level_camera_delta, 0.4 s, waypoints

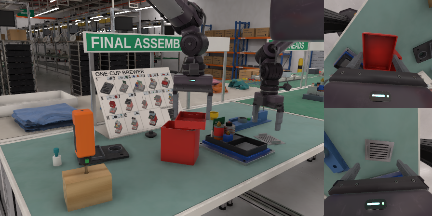R 421 300 1020, 0 100 0, 41 0 -91, 110. L 93 203 775, 0 100 0, -98 0 20, 86. Base. Camera 374, 0 23 97, 100 -1 0

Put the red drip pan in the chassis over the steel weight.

R522526507500520500500 L607508555500540500496 B500500500
